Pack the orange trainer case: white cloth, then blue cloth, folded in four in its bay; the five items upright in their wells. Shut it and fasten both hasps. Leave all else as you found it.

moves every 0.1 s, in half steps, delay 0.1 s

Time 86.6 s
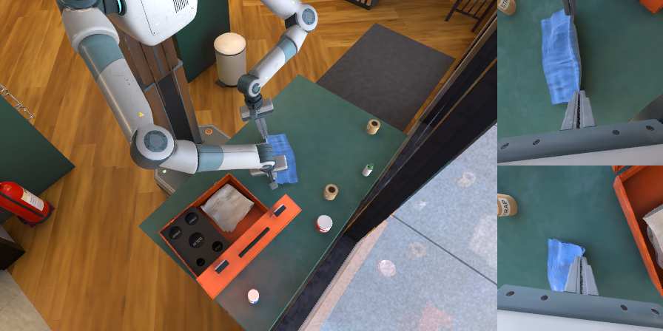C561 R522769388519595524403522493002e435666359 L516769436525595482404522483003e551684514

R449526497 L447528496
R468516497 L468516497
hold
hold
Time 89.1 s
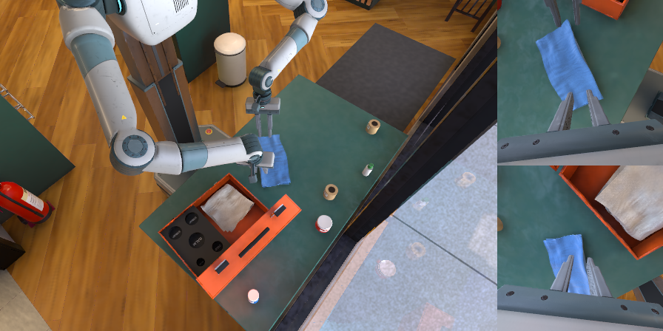C561 R511760390517596522403512523030e425661352 L518760432506597477402511518031e559672516

R496484522505546512500 L561482489499548512500
R494486523507546512500 L559484489499548512500
R494488523508546510500 L556484486499548512500
R493490525506546508530 L549486480499548510530
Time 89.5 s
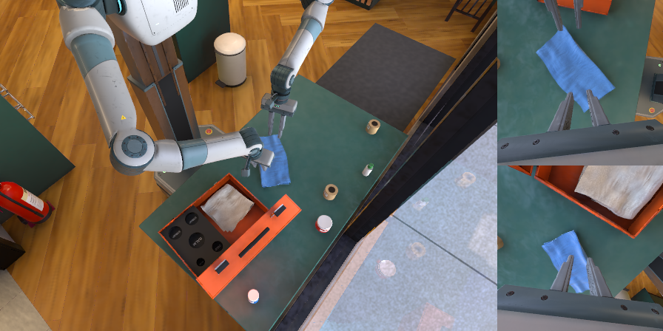C561 R511757394517596521412505547030e425661352 L528758431493597476410504543031e564663519

R495492528505546503500e494506500 L537490477497548510500
R494494529504546499500 L525494476498548508500
R494496531503546495500 L519498476496550507500
R494500531503546495500 L513500475497550505500
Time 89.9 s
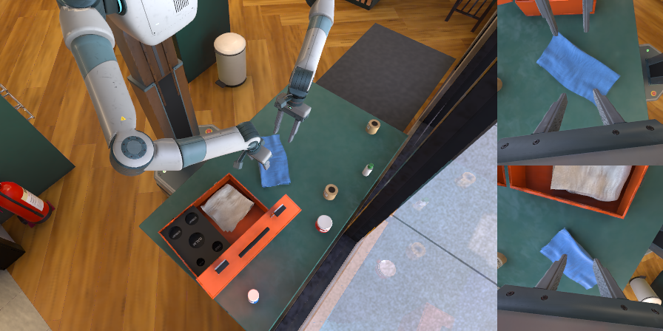C561 R510756398520596520429500570060e423663352 L535757427480596480426499567061e566657516

R494502531504548493500 L509502473497550505500
R493504533504548493500 L507502473497550505500e486504451
R493506533504548493500 L505504472497550505500
R493506533503546495500 L506504471495548505500
